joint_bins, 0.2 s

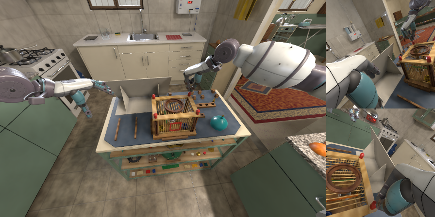R joints 99 69 -69 111 88 -59 -4, 693 -299 247, 0 0 -100, 73 68 0, 0, tips 19 48 153, 26 60 154, 9 54 86. L joints 121 72 -97 123 90 -35 11, 647 181 278, 8 -28 -96, -72 65 -25, 119, tips 21 14 152, 30 -129 154, 5 -130 155. Torso joints 449. Base. Head -14 46. Camera 211 -19 627, 68 -16 -72, -24 -97 0

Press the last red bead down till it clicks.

131 127 131 127 130 123 128 0 128 129 128 128 130 128 128 128 127 128 128 128 128 128 128 128 255 128 128 128 128 128 128 128 128 128 128 128 128 128 128 128
